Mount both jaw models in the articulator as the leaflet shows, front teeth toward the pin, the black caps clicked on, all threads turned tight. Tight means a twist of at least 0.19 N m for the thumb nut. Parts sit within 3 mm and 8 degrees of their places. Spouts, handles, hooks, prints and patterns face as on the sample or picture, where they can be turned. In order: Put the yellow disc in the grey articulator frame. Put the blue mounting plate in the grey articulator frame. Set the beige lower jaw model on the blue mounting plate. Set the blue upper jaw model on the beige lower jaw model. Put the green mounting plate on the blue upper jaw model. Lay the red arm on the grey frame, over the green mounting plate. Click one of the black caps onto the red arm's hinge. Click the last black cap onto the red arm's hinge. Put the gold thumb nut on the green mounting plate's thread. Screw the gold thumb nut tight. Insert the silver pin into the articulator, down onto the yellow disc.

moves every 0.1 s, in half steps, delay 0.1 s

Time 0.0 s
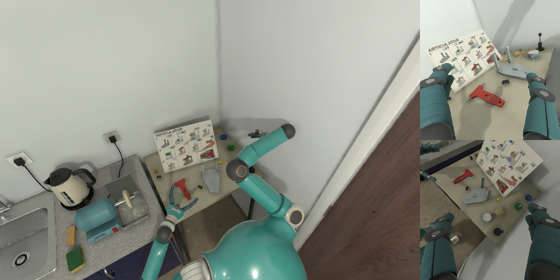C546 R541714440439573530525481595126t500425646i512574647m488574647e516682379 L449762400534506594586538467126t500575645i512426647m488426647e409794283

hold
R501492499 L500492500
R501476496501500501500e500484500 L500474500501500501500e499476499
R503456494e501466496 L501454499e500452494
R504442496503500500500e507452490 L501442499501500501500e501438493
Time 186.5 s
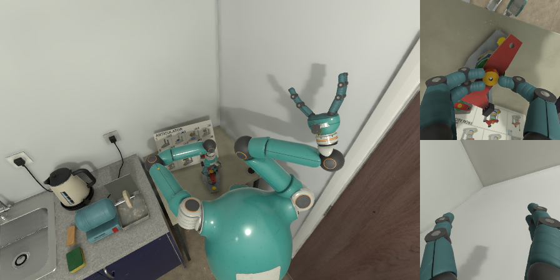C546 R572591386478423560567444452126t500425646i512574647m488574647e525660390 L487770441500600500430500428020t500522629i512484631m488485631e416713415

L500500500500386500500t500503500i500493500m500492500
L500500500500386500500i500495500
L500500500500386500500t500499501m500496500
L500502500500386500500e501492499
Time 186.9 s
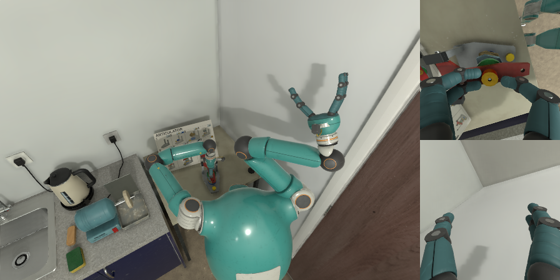C546 R572591386478423560567444452126t500425646i512574647m488574647e525660390 L487769440500600500517500401032t500526629i512477631m488477631e416711415

L500502500500386500500
L500500500500386500500
L500500500500386500500
L499500501500386500500
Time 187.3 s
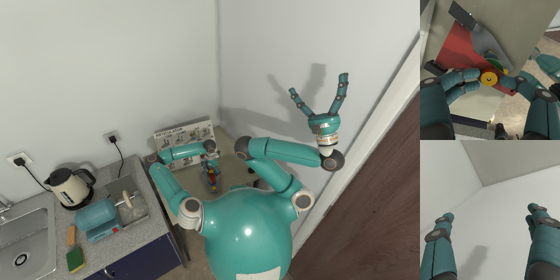C546 R572591386478423560567444452126t500425646i512574647m488574647e525660390 L487770440500600499585499447031t500525630i512477631m488476631e416710415

L500500500500388500500e500490500
L500500500500388500500
L500500500501386501500
L500500500500386500500
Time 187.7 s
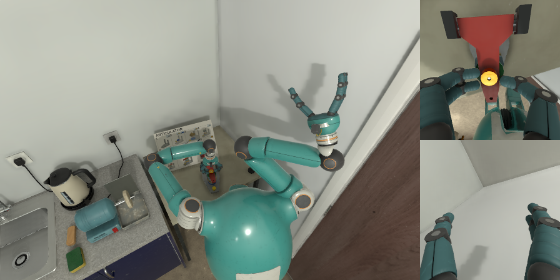C546 R572591386478423560567444452126t500425646i512574647m488574647e525660390 L487770440501600500599500516031t500525630i512477631m488476631e416709415

L501502499500386500500
L500502500500386500500e503490500
L500500500500388500500
L500498500500386500500
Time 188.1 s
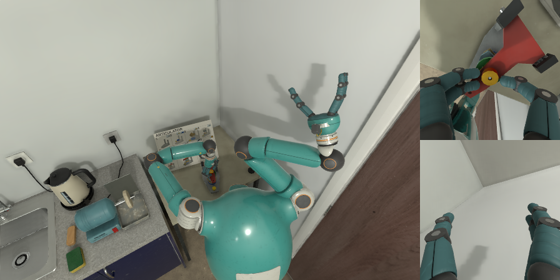C546 R572591386478423560567444452126t500425646i512574647m488574647e525660390 L487770440500600500554500584031t500525630i512477631m488476631e416707415

L500500500500386500500
L500500500500386500500
L500502500500386500500e503490500
L500502500499386499500
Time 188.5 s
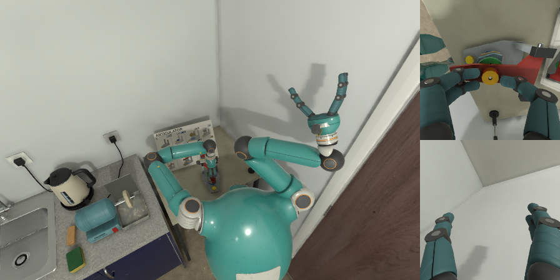C546 R572591386478423560567444452126t500425646i512574647m488574647e525660390 L487769440500600500473500596031t500525630i512477631m488476631e417706415

L500500500500388500500
L500500500500388500500t500494500i500504500m500505500
L501500501500386500500i500505500
L500500500500394500500i500505500m500505500e501488499
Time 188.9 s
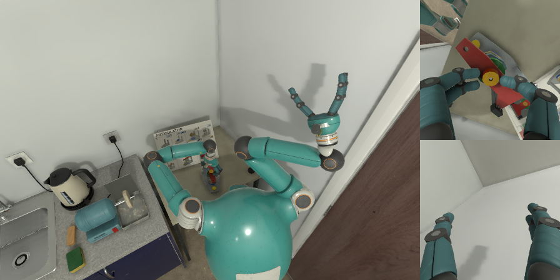C546 R572591386478423560567444452126t500425646i512574647m488574647e525660390 L487770440500600500407500536027t500522630i512478631m488478631e417705415

L500500500500434500500t500501500i500505500m500505500
L500500500500474500500i500505500m500505500
Li500505500m500505500
Li500499500m500502500
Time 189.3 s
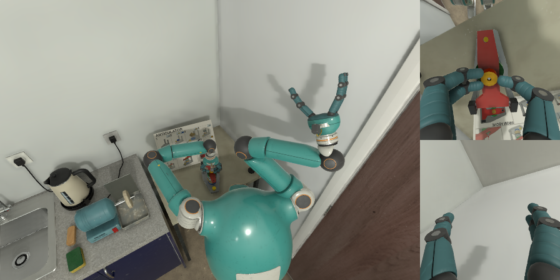C546 R572591386478423560567444452126t500425646i512574647m488574647e525660390 L487770440500600500400500496021t500521630i512483631m488483631e417703414

Lt500494497i500503498m500503498
L500500500500518500500t500487493i500508495m500507495
L500502500500554500500t500486493i500510495m500509495
L501504499500582500500t500488494
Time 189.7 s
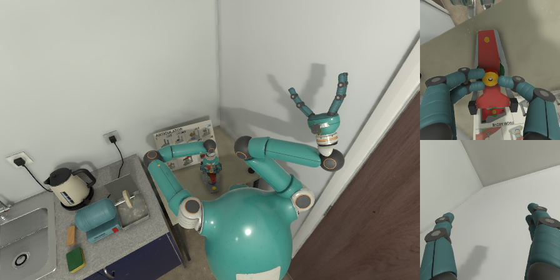C546 R572591386478423560567444452126t500425646i512574647m488574647e525660390 L487770440500600500400500500019t500520629i512484630m488484631e417703414

L500504497500590500500m500510495
L500506497500592500500t500486493i500512494m500512494
L499506499500592500500t500485492i500513493m500513493
L499504499499592501500t500484492i500514493m500514493
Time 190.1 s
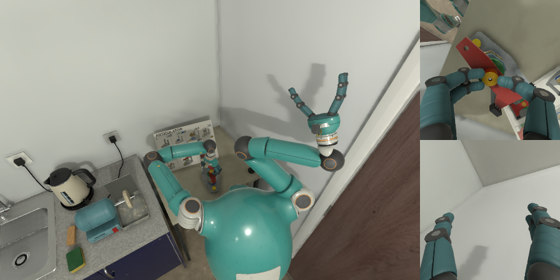C546 R572591386478423560567444452126t500425646i512574647m488574647e525660390 L487770440500600500419500559019t500520629i512484630m488484631e417705415

L500504497499592501500
L500504497499594499500
L500506497499594499500
L499504499500592500500
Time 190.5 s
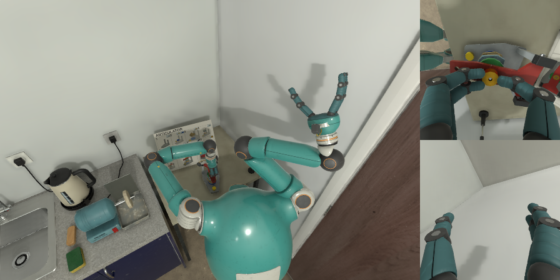C546 R572591387478423560567444452126t500425646i512574647m488574647e525660390 L487770440500600500475500597019t500520629i512484631m488484631e417707415

L500504497499592501500
L498504496499592501500
L498504496500592500500
L497504497500592500500
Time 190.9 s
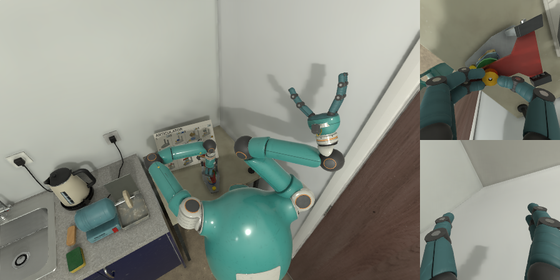C546 R572591387478423560567444452126t500425646i512574647m488574647e525660390 L487770440500600500541500591018t500520629i512484631m488484631e416708415

L497504497499592501500
L500504497499592501500
L500504497499594501500
L500504497499594499500
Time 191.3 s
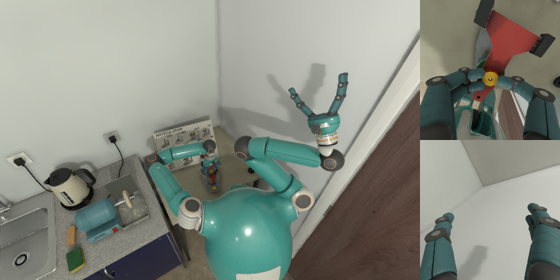C546 R572591386478423560567444452126t500425646i512574647m488574647e525660390 L487770441500600500593500538018t500520629i512484631m488484631e416710415

L497506497499592499500
L497506497499592501500
L499506499499592501500
L500508497499592501500
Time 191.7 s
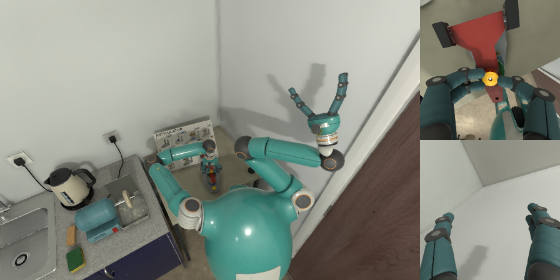C546 R572591386478423560567444452126t500425646i512574647m488574647e525660390 L487770441500600500596500471018t500520629i512484631m488484631e416712415

L500508497500592500500
L499508499500592500500
L499508499500592500500
L499508499499594501500
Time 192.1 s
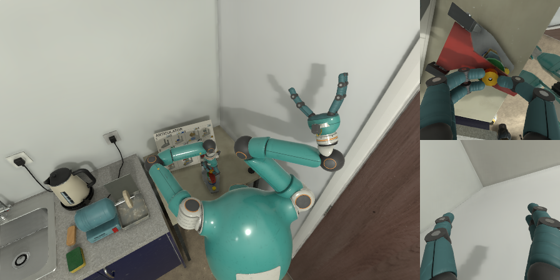C546 R572591386478423560567444452126t500425646i512574647m488574647e525660390 L487770441500600500556500417018t500520629i512484631m488484631e416713415

L499508499499594501500
L499508499499592501500
L499510499500592500500
L499510499500592500500
